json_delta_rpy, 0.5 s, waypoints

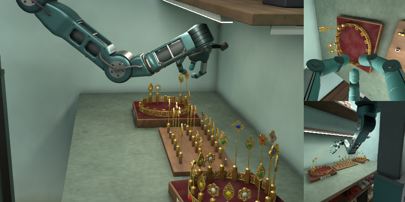R 581 43 220, -8 61 -79, -41 -74 -53, 20, tips 0 -19 153, 15 9 152, -16 9 153. Base. Camera 305 -1393 534, 10 95 -28, 100 -9 1

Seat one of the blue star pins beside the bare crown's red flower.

{"arm": {"position": {"x": -14.7, "y": -95.4, "z": -23.6}, "rotation": {"roll": 0.1, "pitch": 0.2, "yaw": -6.9}, "thumb": {"thumb_x": 0.0, "thumb_y": 0.6, "thumb_z": -0.6}, "index": {"index_x": -0.1, "index_y": -0.1, "index_z": -0.2}, "middle": {"middle_x": 0.2, "middle_y": 0.0, "middle_z": -0.2}}, "base": {"forward": 0.1, "left": 0.0, "turn_left": 0.0}}
